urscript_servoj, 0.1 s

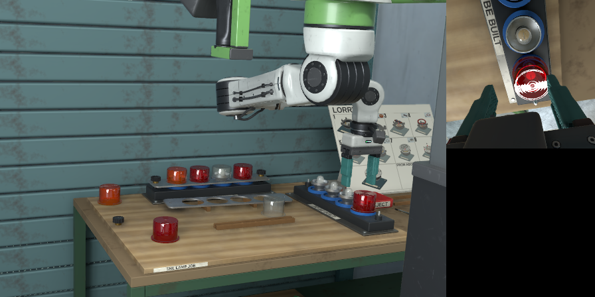R joints -14 77 93 127 -77 -95 -112, 538 -243 127, 0 0 -100, 0 -100 0, 68. Torso joints 483. Base. Camera -745 737 511, 89 -41 -20, -41 -91 5
servoj([-0.2393, 1.3421, 1.6231, 2.2087, -1.3522, -1.6661, -1.9600])
rq_move(70)
set_torso([0.483])
set_base([0.000, 0.000, 0.0000])

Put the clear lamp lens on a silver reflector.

servoj([-0.4123, 1.3650, 1.6329, 2.2387, -1.3686, -1.6518, -1.8213])
rq_move(62)
set_base([0.000, 0.000, 0.0002])
